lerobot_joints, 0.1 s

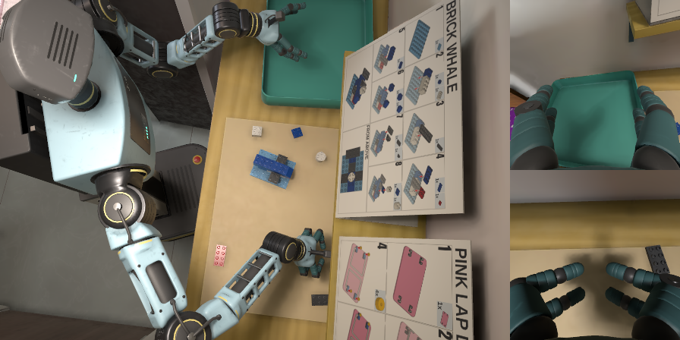R joints 90 84 -121 112 -143 47 -11, 482 -443 75, 54 -22 -81, -39 -92 0, 24, tips 19 -20 109, 19 20 109, -19 21 109, -19 -21 109. L joints 17 3 -14 125 -4 -79 82, 577 154 277, 88 -7 -47, -22 -93 -28, 112, tips 19 66 131, 19 -66 131, -19 -66 131, -19 66 131. Torso joints 732. Base. Camera 308 -390 1147, 5 22 -97, 96 -27 -1
{"right_j1.pos": 90.3, "right_j2.pos": 84.3, "right_j3.pos": -121.1, "right_j4.pos": 112.3, "right_j5.pos": -143.0, "right_j6.pos": 46.5, "right_j7.pos": -11.4, "right_grip.pos": 22, "right_thumb_x.pos": 18.6, "right_thumb_y.pos": -20.0, "right_thumb_z.pos": 109.3, "right_index_x.pos": 18.6, "right_index_y.pos": 20.3, "right_index_z.pos": 109.1, "right_middle_x.pos": -18.6, "right_middle_y.pos": 20.7, "right_middle_z.pos": 108.9, "right_ring_x.pos": -18.6, "right_ring_y.pos": -20.5, "right_ring_z.pos": 109.4, "left_j1.pos": 17.0, "left_j2.pos": 2.7, "left_j3.pos": -14.2, "left_j4.pos": 124.7, "left_j5.pos": -4.4, "left_j6.pos": -79.4, "left_j7.pos": 82.2, "left_grip.pos": 100, "left_thumb_x.pos": 18.6, "left_thumb_y.pos": 66.1, "left_thumb_z.pos": 131.0, "left_index_x.pos": 18.6, "left_index_y.pos": -66.1, "left_index_z.pos": 131.0, "left_middle_x.pos": -18.6, "left_middle_y.pos": -66.1, "left_middle_z.pos": 131.0, "left_ring_x.pos": -18.6, "left_ring_y.pos": 66.1, "left_ring_z.pos": 131.0, "t1.pos": 731.7, "forward.pos": 0.0, "left.pos": 0.0, "turn_left.pos": 0.0}

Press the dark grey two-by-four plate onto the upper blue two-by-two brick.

{"right_j1.pos": 89.2, "right_j2.pos": 87.3, "right_j3.pos": -120.9, "right_j4.pos": 101.0, "right_j5.pos": -130.6, "right_j6.pos": 34.6, "right_j7.pos": -31.5, "right_grip.pos": 22, "right_thumb_x.pos": 18.6, "right_thumb_y.pos": -20.5, "right_thumb_z.pos": 109.7, "right_index_x.pos": 18.6, "right_index_y.pos": 20.7, "right_index_z.pos": 109.5, "right_middle_x.pos": -18.6, "right_middle_y.pos": 21.0, "right_middle_z.pos": 109.4, "right_ring_x.pos": -18.6, "right_ring_y.pos": -20.3, "right_ring_z.pos": 108.9, "left_j1.pos": 17.0, "left_j2.pos": 2.7, "left_j3.pos": -14.2, "left_j4.pos": 124.6, "left_j5.pos": -4.5, "left_j6.pos": -79.3, "left_j7.pos": 82.2, "left_grip.pos": 100, "left_thumb_x.pos": 18.6, "left_thumb_y.pos": 66.1, "left_thumb_z.pos": 131.0, "left_index_x.pos": 18.6, "left_index_y.pos": -66.2, "left_index_z.pos": 131.0, "left_middle_x.pos": -18.6, "left_middle_y.pos": -66.2, "left_middle_z.pos": 131.0, "left_ring_x.pos": -18.6, "left_ring_y.pos": 66.2, "left_ring_z.pos": 131.0, "t1.pos": 731.6, "forward.pos": 0.0, "left.pos": -0.1, "turn_left.pos": 0.0}
